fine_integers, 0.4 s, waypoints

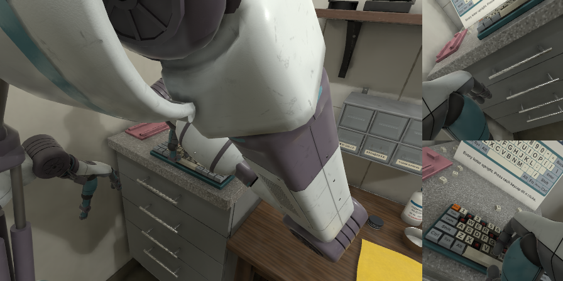R 443 -12 904, -12 5 -99, 93 -35 -13, 9, tips 24 37 133, 26 78 134, 9 54 92. L 292 200 783, 2 2 -100, -100 1 -2, 119, tips 22 14 152, 30 -130 154, 6 -130 154. Base. Camera -162 -305 1332, 84 28 -47, 35 -93 7
44276,-1221,90418,-24919,-17244,1135,857,2358,3706,13326,2627,7811,13445,902,5396,9211,29219,19972,78269,-21860,22179,17,11900,2151,1376,15187,2990,-12961,15359,581,-13013,15448,0,0,0

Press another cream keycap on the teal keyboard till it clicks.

44186,-1234,89597,-24903,-17245,1200,934,2374,3627,13335,2560,8007,13610,903,5401,9179,29220,19974,78234,-21864,22184,26,11900,2138,1350,15194,2993,-12958,15361,575,-13009,15449,3,-2,2
